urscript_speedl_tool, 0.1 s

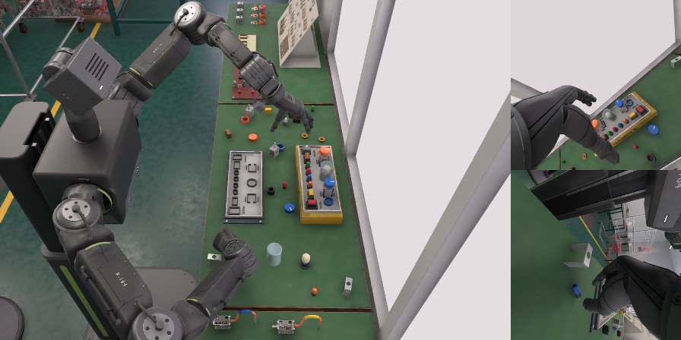R -57 1049 668, 32 81 50, -84 0 55, 15, tips 12 20 104, 13 59 106, 6 37 62, -8 34 55, -18 33 50. L 104 795 888, 0 100 0, -100 0 1, 81, tips 13 11 103, 20 -89 104, 5 -90 105, -8 -34 55, -18 -32 51. Base. Camera 1090, 0 74 68, 100 -1 0

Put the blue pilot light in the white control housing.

speedl(in_tool([0.002, 0.004, 0.003, 0.09, 0.03, 0.09]), a=5) # right
rq_move(207) # right
set_thumb([0.000, 0.000, 0.000]) # right
set_index([0.000, 0.000, 0.000]) # right
set_middle([0.000, 0.000, 0.000]) # right
set_ring([0.000, 0.000, 0.000]) # right
set_little([0.000, 0.000, 0.000]) # right
speedl(in_tool([0.000, 0.000, 0.000, 0.00, 0.00, 0.00]), a=5) # left
rq_move(0) # left
set_thumb([0.000, 0.000, 0.000]) # left
set_index([0.000, 0.000, 0.000]) # left
set_middle([0.000, 0.000, 0.000]) # left
set_ring([0.000, 0.000, 0.000]) # left
set_little([0.000, 0.000, 0.000]) # left
set_base([0.000, 0.000, 0.00])
